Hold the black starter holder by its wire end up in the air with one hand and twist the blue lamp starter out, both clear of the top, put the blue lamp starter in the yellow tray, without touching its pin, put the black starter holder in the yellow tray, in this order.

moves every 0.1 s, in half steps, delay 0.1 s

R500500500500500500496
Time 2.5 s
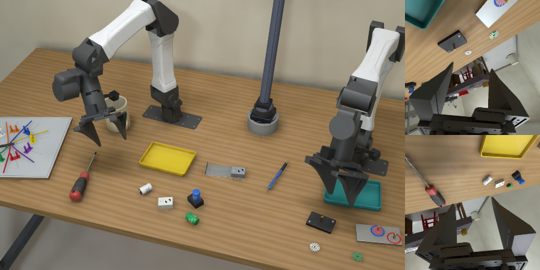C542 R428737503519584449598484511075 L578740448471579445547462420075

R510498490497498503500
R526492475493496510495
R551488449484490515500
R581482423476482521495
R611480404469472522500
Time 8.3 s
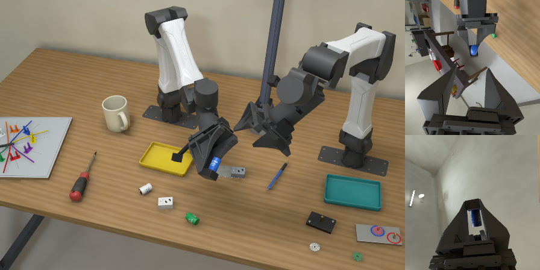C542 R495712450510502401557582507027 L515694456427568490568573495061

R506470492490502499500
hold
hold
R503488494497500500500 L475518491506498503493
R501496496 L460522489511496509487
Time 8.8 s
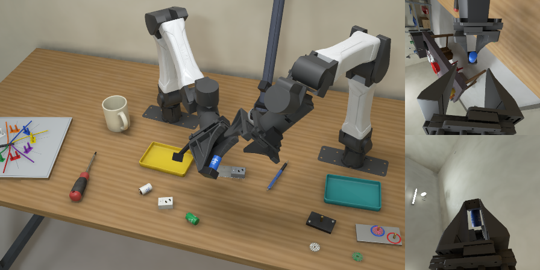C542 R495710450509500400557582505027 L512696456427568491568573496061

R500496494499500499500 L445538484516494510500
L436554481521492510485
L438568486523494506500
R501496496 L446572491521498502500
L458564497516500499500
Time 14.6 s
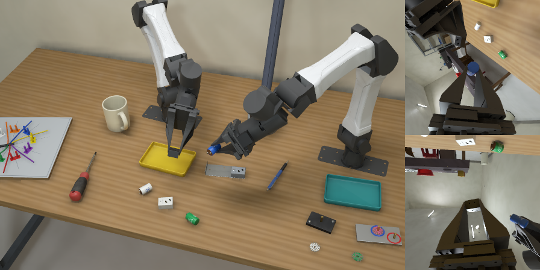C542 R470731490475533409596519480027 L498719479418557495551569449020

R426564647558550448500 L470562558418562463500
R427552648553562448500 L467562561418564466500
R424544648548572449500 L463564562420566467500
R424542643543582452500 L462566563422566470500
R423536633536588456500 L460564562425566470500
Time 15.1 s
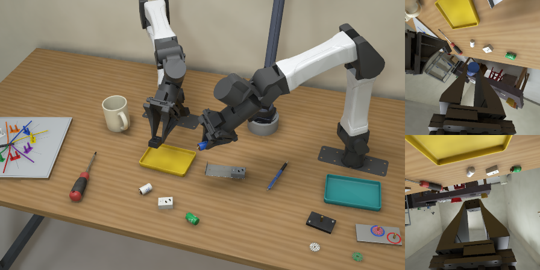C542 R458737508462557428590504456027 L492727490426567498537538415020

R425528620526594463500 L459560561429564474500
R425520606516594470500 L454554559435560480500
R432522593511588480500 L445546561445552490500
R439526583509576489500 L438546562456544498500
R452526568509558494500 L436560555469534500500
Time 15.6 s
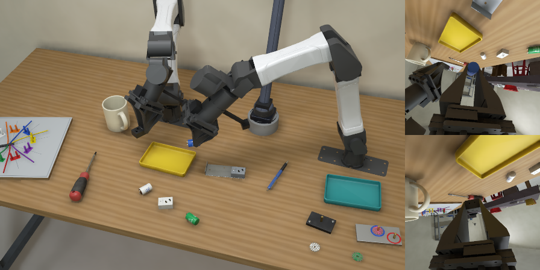C542 R446742525444572459559500419027 L485736503432573499508507401020

R463524554507542499500 L442576544479524501500
R474522539 L459588527486514497500
R483520528 L480592514490508493500
L493574504493504493500
hold
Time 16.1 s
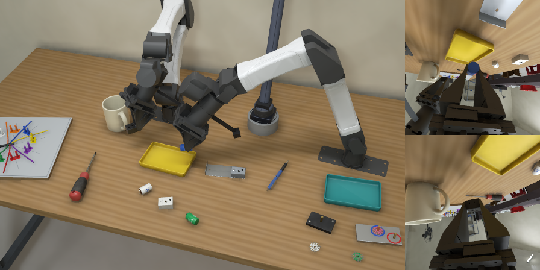C542 R442744530439574470545500411027 L479748509434575501498500400020

R494508511504506501500
hold
hold
L470516513504498507500
L443514522511496514500
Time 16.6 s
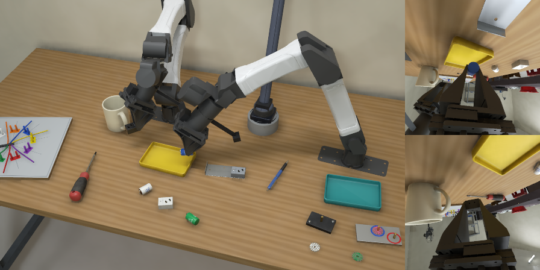C542 R441745530439574470545501410027 L480750509435576501498499400020

L428528529515496516500
L422542535515496516500
L439554532514498511500
L463562525510500504500
L489562520507502499500
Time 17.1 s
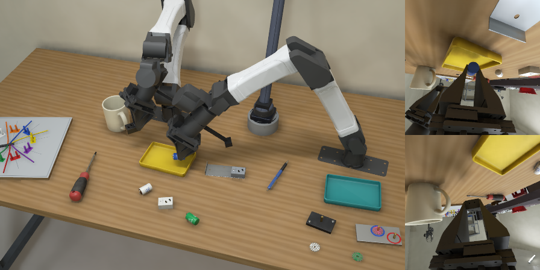C542 R441745530439574470544501410027 L472758511433574503501504400020

L504558516506502494500
L510548513
hold
hold
hold
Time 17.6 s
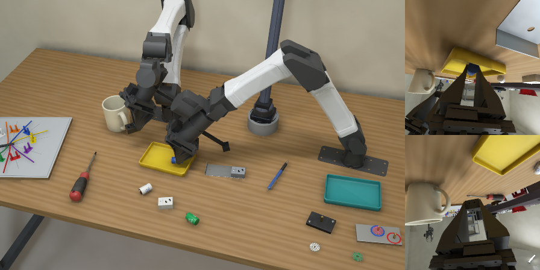C542 R441745530439574470544501410027 L472761512432573503500505400020

hold
L508518506501500496510
L503502500500500500513
L503500500
L503494500
L514478500500500497500
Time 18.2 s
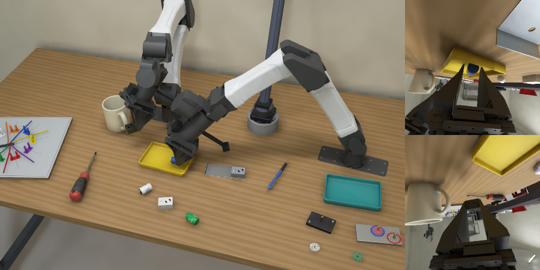C542 R441745530439574470544501410027 L472760511432573503501505400033

R496506510501506501500 L525458500500500494500
R497508511500512500500 L544436496500500492500
R500508508499516499500 L561412488500500489500
R506506503494522497500 L576394472499498493500
R514502494493522496500 L592390454497494494500
R524500485493520496500 L606406428497488494500
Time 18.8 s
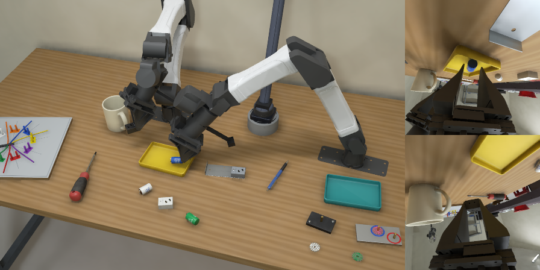C542 R442745530439574472540498408027 L478750510434575503501505400033

R534498475 L625430404497482489500
R541496468492514500500 L633450387497476486500
R547496462490512501500 L633458379496472487500
R551500461487510504500 L631454376494470491500
R552504462489510506500 L626446375492468497500
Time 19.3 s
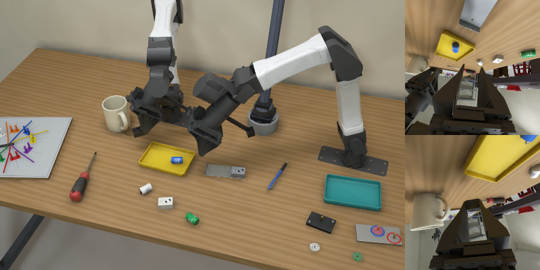C542 R449747526441576473538497408027 L494739494436576493514503401033

R552506465491504508500 L621442375489466503500
R552504468493500510500 L616442379489464506500
R547504473496494510500 L604452397490466507500
R540502480499490510500 L588464418491472506500
R526500486 L565478449494480503500
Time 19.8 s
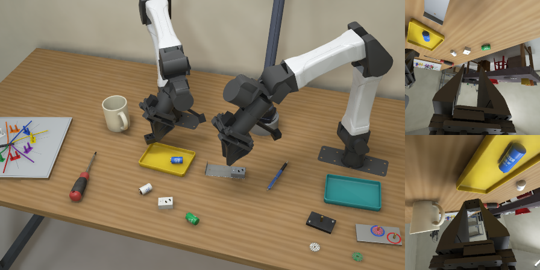C542 R459751521440575471542499409027 L511729473435572477533500406033

L544492473
hold
hold
R506506477493492504500
R511526469491482506500
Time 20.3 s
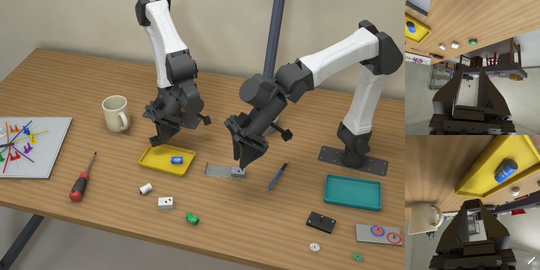C542 R462752521439574470544501410027 L515726469435571472539500408033

R516544465490478507500 L517506497
R513560470491476508500
R503564486497480508500
R494554494500488508500
R490538499501492507500
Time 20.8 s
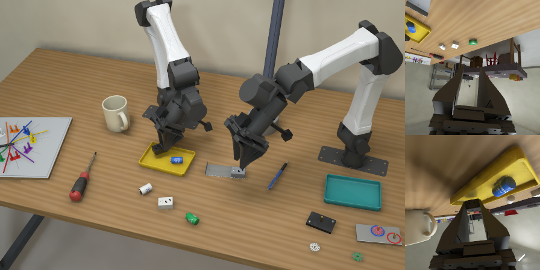C542 R463760519441572464552501415027 L515726469435571472539500408033

R487526501501496507500
hold
R490512501
R490510504
hold
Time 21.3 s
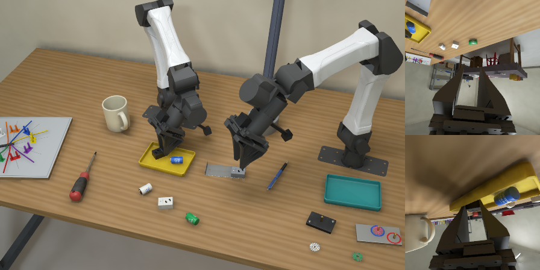C542 R463762518440571463553501415027 L515726469435571472539500408033

R491508506503500506512
R497502500501500501500
R501498499500500500508
R504496499
R504494501
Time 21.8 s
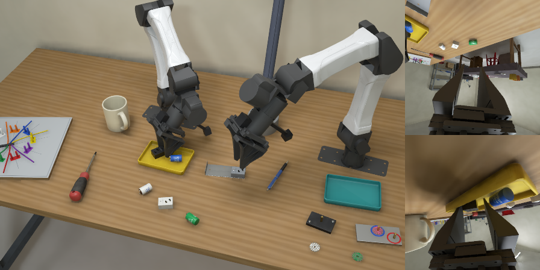C542 R463762518440571463554501416044 L515726469435571472539500408033

R499480518504504501500
R493462535510510504500
R493430549511516506500
R497400557510520507500
R508376551507516507500
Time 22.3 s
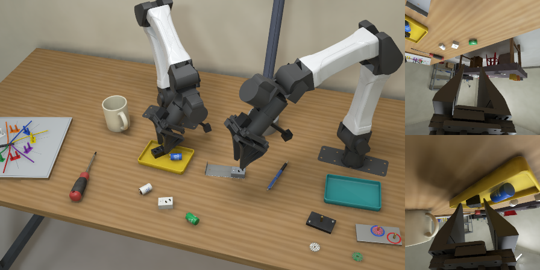C542 R463757521439572467551504414044 L515726469435571472539500408033

R520366543506508506500
R532378524501500501500
R542400506497494497500
R537432500497494497500
hold
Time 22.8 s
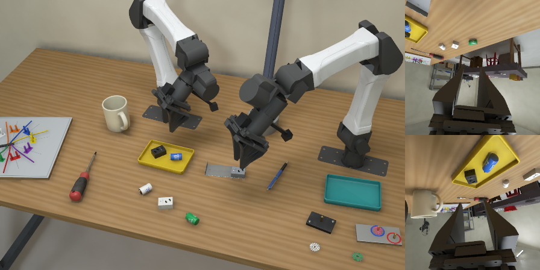C542 R470738522440572464553501415044 L515726469435571472539500408033

hold
hold
hold
hold
hold
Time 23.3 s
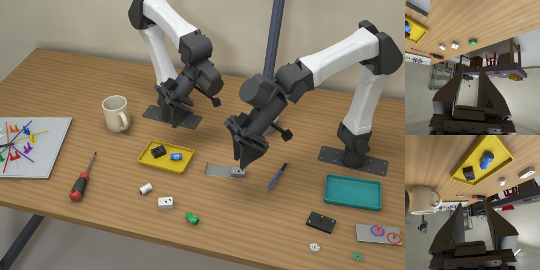C542 R470737523440571464553502415044 L515726469435571472539500408033

hold
hold
hold
hold
hold
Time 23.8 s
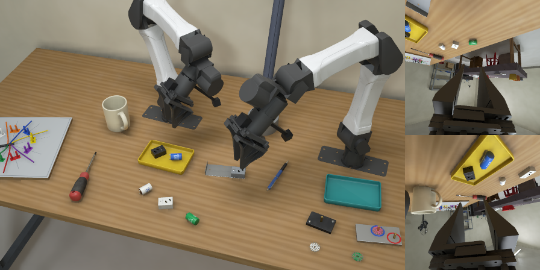C542 R470737523440571464553502415044 L515726469435571472539500408033

hold
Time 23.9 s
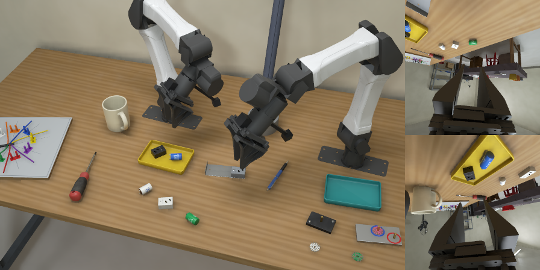C542 R470737523440571464553502415044 L515726469435571472539500408033

hold
hold
hold
hold
hold
R508496500
done
